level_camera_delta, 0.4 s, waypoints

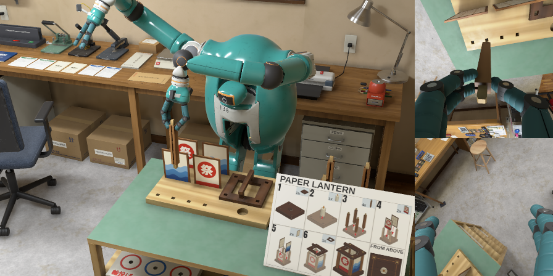R -499 696 1894, -51 75 -42, -33 28 90, 126, tips 0 -75 146, 12 74 147, -12 74 147. L -144 904 1618, -18 96 -22, 82 2 -57, 15, tips 0 16 145, 12 -17 146, -12 -16 146. Base. Camera 1221, -1 51 86, 100 3 0

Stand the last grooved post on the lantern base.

R500500500500500500500 L642459496501531499485t500474486i500521490m500521491 B500500500
